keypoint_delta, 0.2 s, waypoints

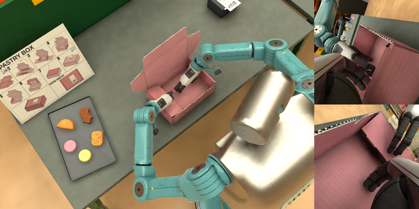R 41 1510 763, -10 99 11, -78 -1 -62, 60, tips 14 8 124, 20 84 125, 5 83 125. L -69 1457 660, -14 88 46, -81 16 -57, 47, tips 13 -14 124, 21 -77 125, 4 -76 125. Base. Camera 1527, -6 91 40, 100 6 0

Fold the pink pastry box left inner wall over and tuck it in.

R502514501500499497508500502t501502500i501499501m500500500 L505509502502495504474505487t503487499i500505499m500501500 B500500500
